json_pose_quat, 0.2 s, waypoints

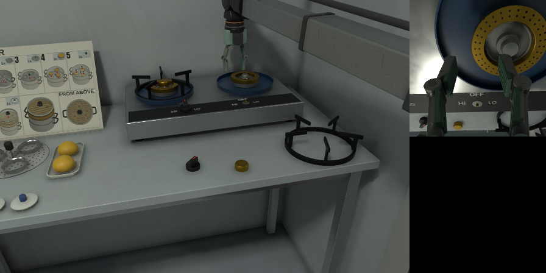R 1039 197 154, -1 0 -100, 1 -100 0, 50. Camera -70 530 531, 85 -17 -50, -21 -98 -3
{"arm": {"position": [1.039, 0.197, 0.154], "rotation": [0.000, 1.000, 0.004, -0.005], "gripper": 0.050}}

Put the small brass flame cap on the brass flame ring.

{"arm": {"position": [0.992, 0.208, 0.182], "rotation": [0.000, 1.000, 0.004, -0.006], "gripper": 0.056}}
